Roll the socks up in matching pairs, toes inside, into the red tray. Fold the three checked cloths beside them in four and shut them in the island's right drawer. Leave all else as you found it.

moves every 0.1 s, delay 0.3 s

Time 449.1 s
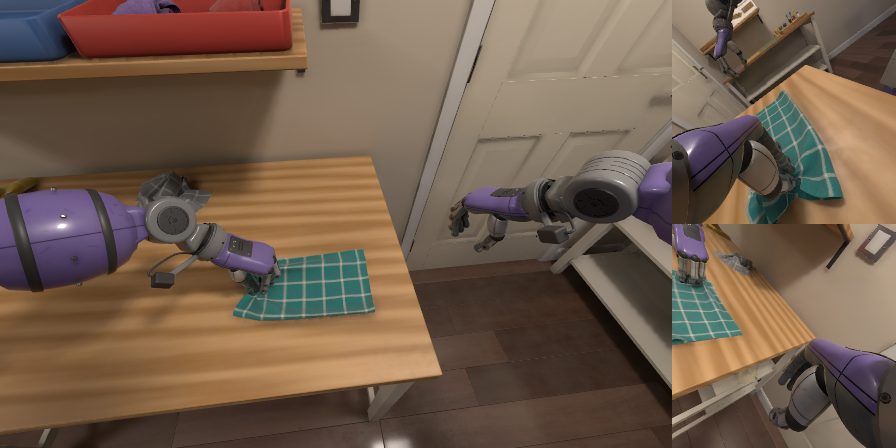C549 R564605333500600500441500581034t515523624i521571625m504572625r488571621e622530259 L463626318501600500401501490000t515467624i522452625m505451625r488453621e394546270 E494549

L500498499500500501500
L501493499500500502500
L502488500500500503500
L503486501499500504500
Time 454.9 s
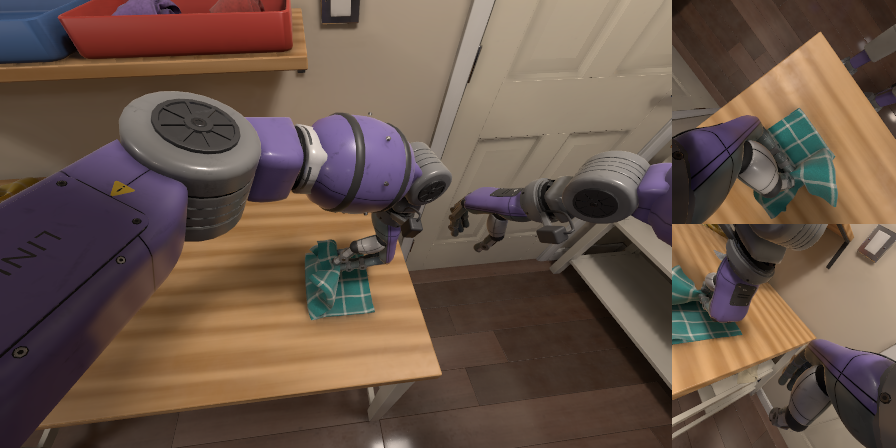C549 R564605333500600500442500581034t515523624i521571625m504572625r488571621e622531259 L505612322415552492449414495000t514465624i520451625m506451625r488453621e475539295 E494549

hold
hold
hold
L502504500500500499500
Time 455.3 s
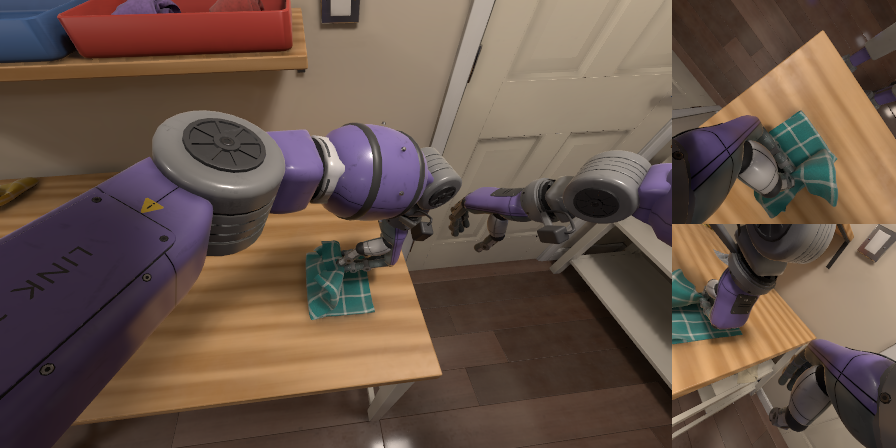C549 R564605333500600500442500581034t515523624i521571625m504572625r488571621e622531259 L506612322414550492450413495000t514465624i520451625m506451625r488453621e476540295 E494549

L503508500500500498500
L504510500500500497500e498511499
L504509501500500497500e496512498
L503509501500500497500e497511499
L503509501501500497500e498509499
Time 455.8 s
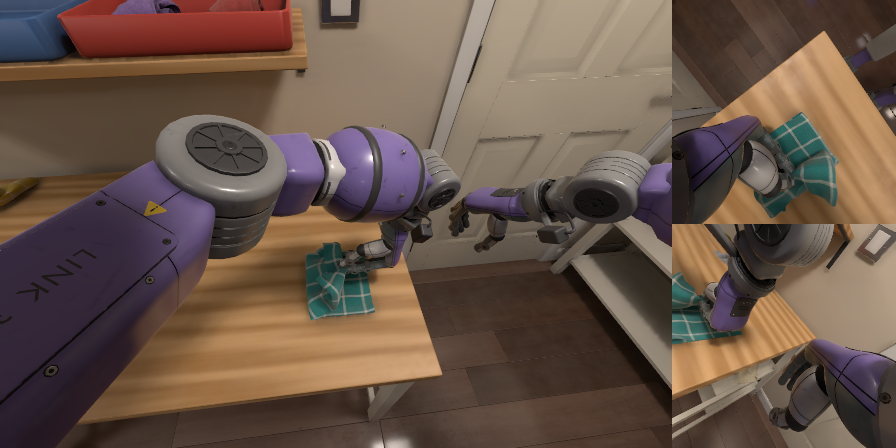C549 R564605333500600500441500581034t515523624i521571625m504572625r488571621e622531259 L507615322415552492449414495000t514465624i520451625m506452625r488453621e476542295 E494549

L503509500501500497500e498509499
L504508500500500497500e499508498
L502506500
hold
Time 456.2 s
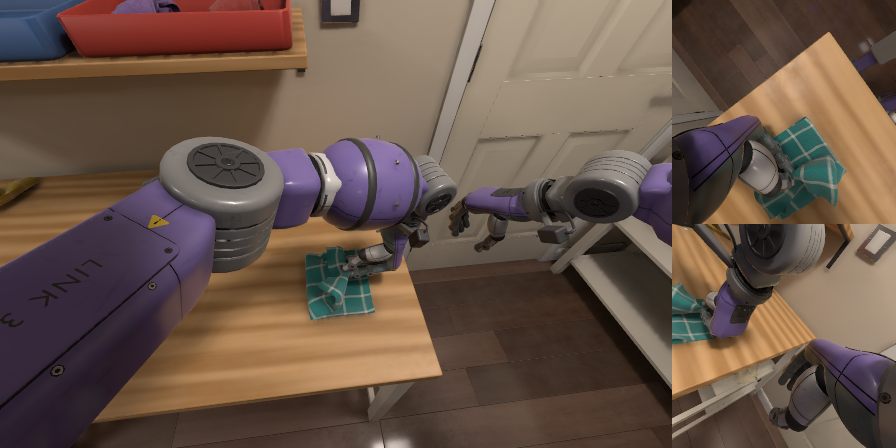C549 R564605333500600500441500581034t515523624i521571625m504572625r488571621e622530259 L508618323417555492445417494000t514465624i520451625m506452625r488453621e475546294 E494549

hold
hold
L500499500500500499500t504475490i499514494m499504497r499496501
L499498500500500498500t502494497i501495500m498489501r499488502e492502502
L499497500500500498500t501517500i501475501m499473501r498471502e491503501
